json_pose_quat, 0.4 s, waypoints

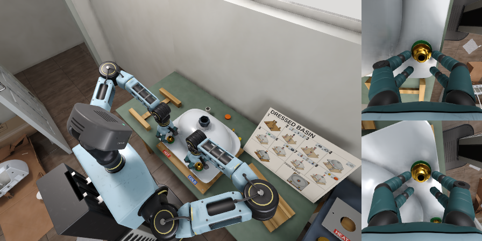R 341 -91 149, 0 0 -100, -97 26 0, 38, tips 19 -27 131, 19 27 131, -19 26 131, -19 -25 130. L 337 130 148, 0 0 -100, -100 -4 0, 38, tips 19 26 131, 19 -28 131, -19 -26 131, -19 25 130. Base. Camera 82 -343 1013, 35 47 -81, 73 -68 -7
{"right": {"position": [0.341, -0.091, 0.149], "rotation": [0.002, 0.608, -0.794, 0.000], "gripper": 0.038, "thumb": [0.019, -0.027, 0.131], "index": [0.019, 0.027, 0.131], "middle": [-0.019, 0.026, 0.131], "ring": [-0.019, -0.025, 0.130]}, "left": {"position": [0.337, 0.130, 0.148], "rotation": [0.001, -0.721, 0.693, 0.000], "gripper": 0.038, "thumb": [0.019, 0.026, 0.131], "index": [0.019, -0.028, 0.131], "middle": [-0.019, -0.026, 0.131], "ring": [-0.019, 0.025, 0.130]}, "base": [0.000, 0.000, 0.000]}

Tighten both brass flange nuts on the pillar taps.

{"right": {"position": [0.323, -0.097, 0.149], "rotation": [0.000, 0.934, -0.357, 0.000], "gripper": 0.037, "ring": [-0.019, -0.026, 0.130]}, "left": {"position": [0.321, 0.120, 0.148], "rotation": [0.001, -0.978, 0.209, 0.001], "gripper": 0.037, "ring": [-0.019, 0.026, 0.130]}}
